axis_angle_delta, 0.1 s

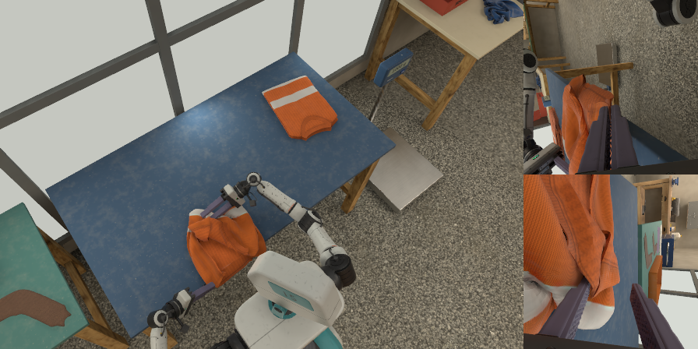R 586 -13 72, 4 93 -38, 19 36 91, 55. L 340 134 22, 7 -88 -47, -9 47 -88, 3. Base. Camera -87 248 1684, 38 -31 -87, -59 -80 3

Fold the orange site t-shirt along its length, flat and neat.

right position: 0.0 0.1 -0.1; rotation: 0.93 -0.36 -0.12 0.1; gripper: 3.8
left position: 0.0 0.0 0.0; rotation: 0.49 -0.74 -0.47 0.1; gripper: 0.1
